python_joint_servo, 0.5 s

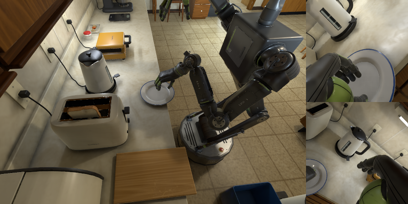R joints 133 27 -86 99 -83 96 -107, 425 -56 372, 0 0 -100, 100 0 0, 96, tips 15 -12 123, 21 106 124, 4 106 125, -13 107 122, -28 104 102. L joints 40 16 -40 119 20 -102 37, 469 50 52, 6 -2 -100, -97 24 -6, 36, tips 15 -21 125, 21 -72 125, 4 -72 125, -13 -73 122, -28 -75 109. Torso joints 431. Camera 599 645 636, -7 -64 -77, -99 10 1
right.servo_j([2.329, 0.464, -1.507, 1.728, -1.453, 1.667, -1.868])
right.gripper.move(0.096)
right.move_thumb(0.015, -0.012, 0.123)
right.move_index(0.021, 0.106, 0.124)
right.move_middle(0.004, 0.106, 0.125)
right.move_ring(-0.013, 0.107, 0.122)
right.move_little(-0.028, 0.104, 0.102)
left.servo_j([0.704, 0.276, -0.703, 2.084, 0.343, -1.784, 0.642])
left.gripper.move(0.036)
left.move_thumb(0.015, -0.021, 0.125)
left.move_index(0.021, -0.072, 0.125)
left.move_middle(0.004, -0.072, 0.125)
left.move_ring(-0.013, -0.073, 0.122)
left.move_little(-0.028, -0.075, 0.109)
torso.move(0.431)

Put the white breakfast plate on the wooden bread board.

left.servo_j([0.374, 0.458, -0.918, 2.430, -0.342, -1.455, 0.871])
left.gripper.move(0.031)
left.move_thumb(0.015, -0.024, 0.124)
left.move_index(0.021, -0.070, 0.125)
left.move_middle(0.004, -0.070, 0.125)
left.move_ring(-0.013, -0.071, 0.122)
left.move_little(-0.028, -0.073, 0.109)
